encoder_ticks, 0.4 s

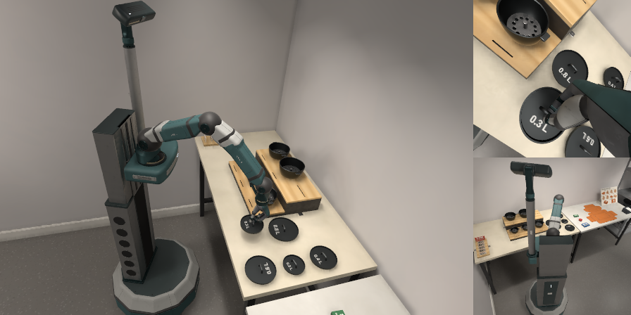R joints 13 56 83 39 -32, 582 -130 100, -54 -20 -82, 78 25 -57, 0, tips 15 40 124, 16 56 126, 6 45 63. Torso joints 753. Base. Camera 538 -1120 1151, -5 82 -57, 99 11 7
2201,2682,2989,2494,1683,0,15,40,124,16,56,126,6,45,63,753,0,0,2048

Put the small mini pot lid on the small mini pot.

2094,2620,3045,2498,1791,0,16,50,121,18,44,122,6,45,62,753,0,0,2048
